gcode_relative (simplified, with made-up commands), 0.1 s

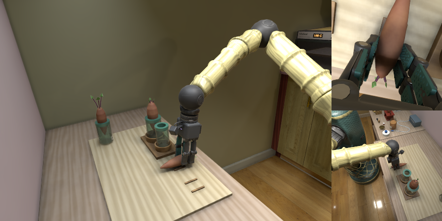R 627 -227 45, 12 9 -99, 58 -82 0, 37. Camera 537 457 532, 20 -90 -39, -98 -18 -7

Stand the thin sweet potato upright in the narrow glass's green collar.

G91 G1 X0.2 Y-0.3 Z11.8 A0.0 B0.0 C0.0 S31.2
